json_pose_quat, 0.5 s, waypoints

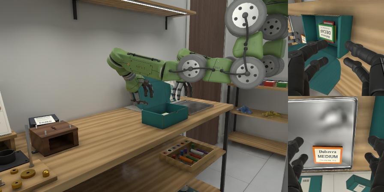R 560 -204 103, 0 1 -100, 3 100 1, 117, tips 19 -67 146, 18 66 147, -18 66 147, -18 -66 146. L 513 192 160, 0 -64 -77, 0 77 -64, 30, tips 18 23 147, 18 -23 147, -18 -23 147, -18 23 147. Base. Camera -161 911 377, 68 -71 -20, -73 -69 -1
{"right": {"position": [0.560, -0.204, 0.103], "rotation": [0.002, -0.014, -1.000, -0.003], "gripper": 0.117, "thumb": [0.019, -0.067, 0.146], "index": [0.018, 0.066, 0.147], "middle": [-0.018, 0.066, 0.147], "ring": [-0.018, -0.066, 0.146]}, "left": {"position": [0.513, 0.192, 0.160], "rotation": [0.001, 0.002, 0.940, -0.342], "gripper": 0.030, "thumb": [0.018, 0.023, 0.147], "index": [0.018, -0.023, 0.147], "middle": [-0.018, -0.023, 0.147], "ring": [-0.018, 0.023, 0.147]}, "base": [0.000, 0.000, 0.000]}

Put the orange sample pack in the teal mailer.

{"right": {"position": [0.618, -0.234, 0.086], "rotation": [0.000, -0.037, -0.999, 0.001], "gripper": 0.116, "thumb": [0.019, -0.066, 0.146]}, "left": {"rotation": [0.000, 0.002, 0.940, -0.342], "middle": [-0.018, -0.023, 0.146], "ring": [-0.018, 0.024, 0.147]}}
